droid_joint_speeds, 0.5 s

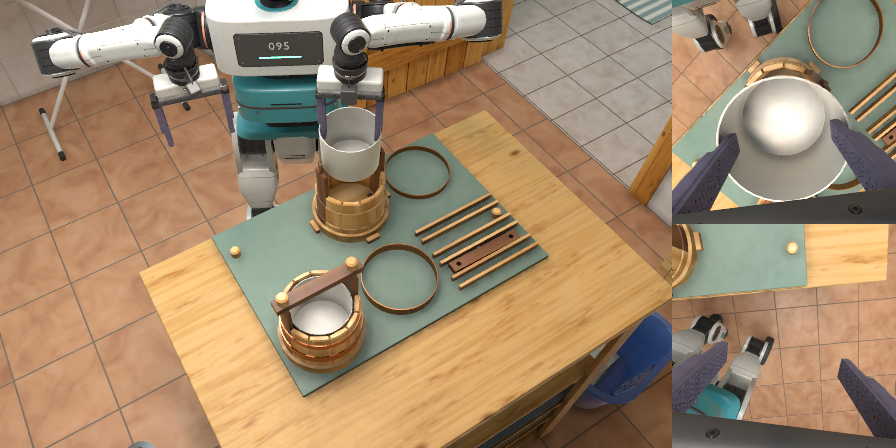R joints 114 48 -79 121 -61 105 -117, 327 -180 272, 0 0 -100, 27 -96 0, 128. L joints 127 41 -94 109 -57 100 -117, 367 158 299, 0 0 -100, 11 99 0, 105. Torso joints 386. Base. Camera 1320 127 1282, -58 -1 -81, 2 100 -2

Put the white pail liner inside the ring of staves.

[0.00, 0.00, 0.00, 0.00, 0.00, 0.00, 0.00, 0.00, -0.29, 0.10, -0.17, 0.32, -0.34, -0.33, 0.11, 0.17, 0.000, 0.000, 0.000, 0.000]
